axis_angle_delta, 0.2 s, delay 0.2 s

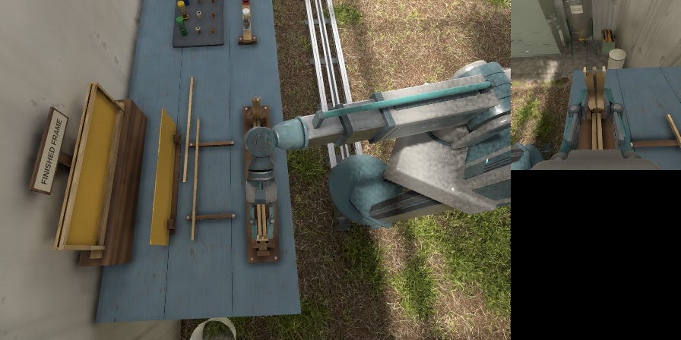R 424 559 167, -41 77 -49, 88 47 1, 25. Base. Camera 408 602 792, 16 -28 -95, -90 -45 -2

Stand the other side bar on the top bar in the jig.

position: -0.3 0.3 -1.3; rotation: 0.30 0.69 0.66 0.6; gripper: 0.0
base: 0.0 0.0 0.0
